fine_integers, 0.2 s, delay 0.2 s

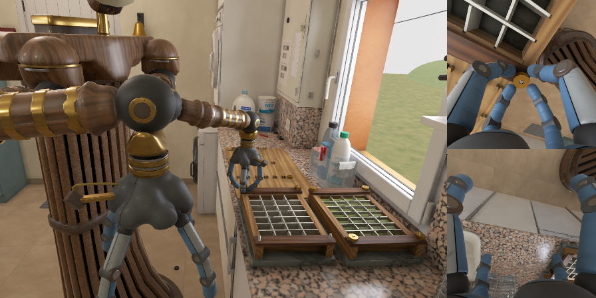R 615 -469 323, 0 0 -100, 0 100 0, 195, tips 0 -110 179, 109 0 179, 0 109 179, -109 0 179. L 487 265 111, 0 0 -100, 27 -96 0, 37, tips 0 28 179, 27 0 179, 0 -28 179, -27 1 179. Base. Camera 895 -788 697, -41 84 -35, 89 45 4
61531,-46924,32295,-11,-31401,-20,19540,0,-10960,17892,10938,2,17899,1,10940,17898,-10941,2,17898,48710,26498,11147,31099,4212,-51,3652,0,2790,17911,2743,-13,17894,-17,-2822,17940,-2731,53,17904,0,0,0

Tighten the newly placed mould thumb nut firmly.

61519,-46935,32308,-12,-31412,-1,19540,0,-10956,17894,10936,2,17900,1,10936,17900,-10936,2,17900,48716,26492,11206,27212,15725,-59,3666,0,2758,17910,2736,-13,17890,-18,-2769,17944,-2742,53,17901,0,-3,-2
